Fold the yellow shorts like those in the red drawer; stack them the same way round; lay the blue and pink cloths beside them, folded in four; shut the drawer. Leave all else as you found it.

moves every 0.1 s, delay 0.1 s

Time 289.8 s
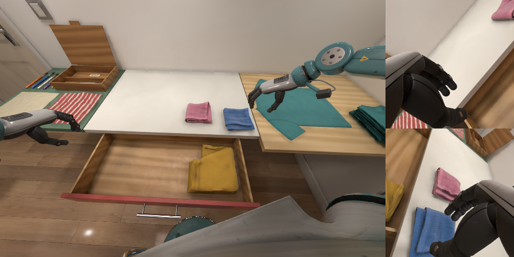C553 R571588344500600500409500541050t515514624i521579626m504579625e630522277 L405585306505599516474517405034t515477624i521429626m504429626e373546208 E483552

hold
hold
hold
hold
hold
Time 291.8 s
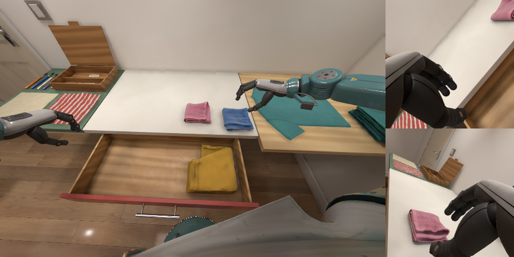C553 R554584346446584505433454558050t515514624i521579626m504580625e632534274 L405584306505599516474517405034t515477624i521429626m504429626e372546208 E483552

R491500525500517516500
R496504532501519512500e496525506
R503509538502521506500e494522509
R509513542503522499500e493521510
R514520541502521492500
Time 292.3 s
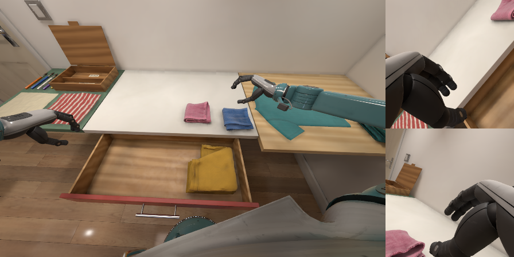C553 R551586363435571527467441574050t515514624i521579626m504580625e631546276 L405584306505599516474517405034t515477624i521429626m504429626e372546208 E483552

R517523537501518485500e490518513
R519523532499514480500e490515513
R518524525496509478500e489512514
R515525517493504477500e489510514
R512524510491499477500e488508515
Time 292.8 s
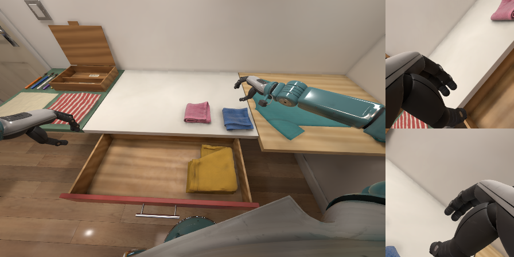C553 R561598380467586538470452582050t515514624i521579626m504580625e626555283 L405584306504599516474517405034t515477624i521429626m504429626e372546208 E483552

R507522503490493477500e488507515
R501518498489488479500e487505516
R496515492488485481500e487504516
R492510489488481484500
R489506486489478487500
